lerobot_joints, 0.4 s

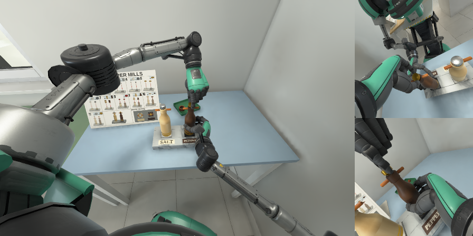R joints 35 18 -69 103 -33 -55 146, 500 122 115, 50 79 -35, 85 -52 5, 47, tips 15 14 124, 20 76 125, 4 75 125, -13 72 121, -28 90 109. L joints 100 26 -96 60 130 -105 -110, 500 128 225, 0 1 -100, 85 53 0, 12, tips 15 -28 124, 15 -66 125, 7 -45 63, -10 -42 56, -22 -42 51. Torso joints 290. Base. Head 21 40. Camera 113 30 529, 66 28 -70, 36 -93 -3
{"right_j1.pos": 34.6, "right_j2.pos": 18.4, "right_j3.pos": -69.2, "right_j4.pos": 103.4, "right_j5.pos": -32.6, "right_j6.pos": -54.8, "right_j7.pos": 145.9, "right_grip.pos": 48, "right_thumb_x.pos": 14.9, "right_thumb_y.pos": 14.1, "right_thumb_z.pos": 124.1, "right_index_x.pos": 20.4, "right_index_y.pos": 75.8, "right_index_z.pos": 125.1, "right_middle_x.pos": 4.0, "right_middle_y.pos": 75.4, "right_middle_z.pos": 125.4, "right_ring_x.pos": -12.6, "right_ring_y.pos": 71.8, "right_ring_z.pos": 121.1, "right_little_x.pos": -27.9, "right_little_y.pos": 90.1, "right_little_z.pos": 109.0, "left_j1.pos": 100.5, "left_j2.pos": 26.5, "left_j3.pos": -95.7, "left_j4.pos": 60.0, "left_j5.pos": 130.3, "left_j6.pos": -104.8, "left_j7.pos": -109.9, "left_grip.pos": 12, "left_thumb_x.pos": 14.7, "left_thumb_y.pos": -28.1, "left_thumb_z.pos": 124.2, "left_index_x.pos": 15.2, "left_index_y.pos": -65.5, "left_index_z.pos": 125.2, "left_middle_x.pos": 6.7, "left_middle_y.pos": -44.6, "left_middle_z.pos": 62.9, "left_ring_x.pos": -10.5, "left_ring_y.pos": -42.5, "left_ring_z.pos": 55.8, "left_little_x.pos": -22.0, "left_little_y.pos": -41.9, "left_little_z.pos": 50.9, "t1.pos": 290.4, "forward.pos": 0.0, "left.pos": 0.0, "turn_left.pos": 0.0, "pan.pos": 21.4, "tilt.pos": 40.2}

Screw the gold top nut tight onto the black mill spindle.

{"right_j1.pos": 34.6, "right_j2.pos": 18.4, "right_j3.pos": -69.2, "right_j4.pos": 103.3, "right_j5.pos": -32.8, "right_j6.pos": -54.7, "right_j7.pos": 146.0, "right_grip.pos": 33, "right_thumb_x.pos": 12.4, "right_thumb_y.pos": 31.2, "right_thumb_z.pos": 121.2, "right_index_x.pos": 20.7, "right_index_y.pos": 64.9, "right_index_z.pos": 123.2, "right_middle_x.pos": 4.2, "right_middle_y.pos": 70.4, "right_middle_z.pos": 124.3, "right_ring_x.pos": -12.5, "right_ring_y.pos": 70.6, "right_ring_z.pos": 120.9, "right_little_x.pos": -27.8, "right_little_y.pos": 90.2, "right_little_z.pos": 109.0, "left_j1.pos": 104.0, "left_j2.pos": 45.4, "left_j3.pos": -98.8, "left_j4.pos": 84.5, "left_j5.pos": 130.1, "left_j6.pos": -71.6, "left_j7.pos": -65.9, "left_grip.pos": 18, "left_thumb_x.pos": 15.7, "left_thumb_y.pos": -25.2, "left_thumb_z.pos": 124.2, "left_index_x.pos": 15.2, "left_index_y.pos": -68.4, "left_index_z.pos": 125.2, "left_middle_x.pos": 6.7, "left_middle_y.pos": -44.6, "left_middle_z.pos": 62.9, "left_ring_x.pos": -10.7, "left_ring_y.pos": -42.7, "left_ring_z.pos": 55.4, "left_little_x.pos": -21.3, "left_little_y.pos": -41.1, "left_little_z.pos": 51.7, "t1.pos": 290.5, "forward.pos": 0.0, "left.pos": 0.0, "turn_left.pos": 0.0, "pan.pos": 21.3, "tilt.pos": 40.2}
